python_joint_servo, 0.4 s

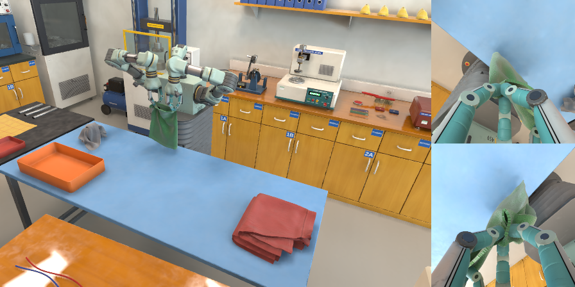R joints 128 11 -88 97 -87 109 45, 368 37 298, 0 7 -100, -99 -14 -1, 6, tips 0 -6 146, 11 8 146, -12 6 144. L joints 131 40 -93 111 -91 118 20, 369 157 297, 0 -7 -100, 97 -26 2, 0, tips 0 3 146, 3 -7 148, -13 -4 142. Torso joints 248. Base. Camera 1624 992 940, -79 -36 -50, -44 90 5
right.servo_j([2.230, 0.190, -1.538, 1.685, -1.524, 1.906, 0.778])
right.gripper.move(0.006)
right.move_thumb(0.000, -0.006, 0.146)
right.move_index(0.011, 0.008, 0.146)
right.move_middle(-0.012, 0.006, 0.144)
left.servo_j([2.289, 0.692, -1.622, 1.946, -1.587, 2.061, 0.341])
left.gripper.move(0.000)
left.move_thumb(0.000, 0.003, 0.146)
left.move_index(0.003, -0.007, 0.148)
left.move_middle(-0.013, -0.004, 0.142)
torso.move(0.248)
base.move(0.000, 0.000, 0.000)

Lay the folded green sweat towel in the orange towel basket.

right.servo_j([2.203, 0.243, -1.520, 1.807, -1.523, 1.869, 0.861])
right.gripper.move(0.036)
right.move_thumb(0.000, 0.026, 0.121)
right.move_index(-0.025, -0.014, 0.111)
right.move_middle(0.021, -0.013, 0.114)
left.servo_j([2.248, 0.674, -1.578, 2.026, -1.564, 2.000, 0.471])
left.gripper.move(0.042)
left.move_thumb(0.000, -0.028, 0.121)
left.move_index(-0.035, 0.019, 0.105)
left.move_middle(0.018, 0.010, 0.119)
